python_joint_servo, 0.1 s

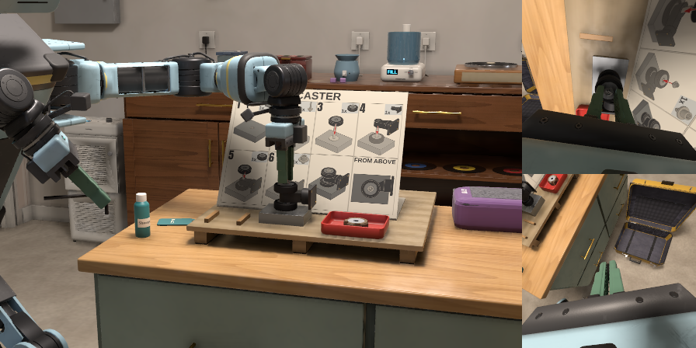R joints 152 36 -114 122 -105 40 47, 514 -39 871, 41 49 -77, 76 -65 0, 4. L joints 122 72 -84 89 89 -92 -154, 524 496 801, 1 0 -100, -15 99 0, 20. Torso joints 266. Base. Camera 1309 -791 1154, -54 81 -23, 84 55 -1
right.servo_j([2.655, 0.625, -1.997, 2.138, -1.833, 0.706, 0.824])
right.gripper.move(0.004)
left.servo_j([2.133, 1.249, -1.473, 1.548, 1.553, -1.605, -2.688])
left.gripper.move(0.020)
torso.move(0.266)
base.move(0.000, 0.000, 0.000)

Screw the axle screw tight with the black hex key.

right.servo_j([2.656, 0.625, -1.997, 2.137, -1.833, 0.706, 0.823])
right.gripper.move(0.000)
left.servo_j([2.105, 1.249, -1.439, 1.546, 1.549, -1.610, -2.194])
